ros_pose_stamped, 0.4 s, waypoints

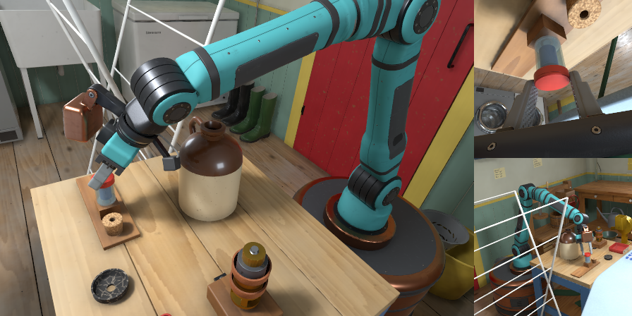R 911 -103 884, 45 -34 -82, 61 80 1, 41. Camera 975 408 1263, -49 -67 -56, -84 54 10
pose: {position: {x: 0.9112, y: -0.1032, z: 0.8844}, orientation: {x: 0.306, y: 0.905, z: -0.092, w: 0.282}}
gripper: {position: 0.0410}

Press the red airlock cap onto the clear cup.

pose: {position: {x: 0.9123, y: -0.1038, z: 0.8693}, orientation: {x: 0.305, y: 0.904, z: -0.097, w: 0.285}}
gripper: {position: 0.0312}
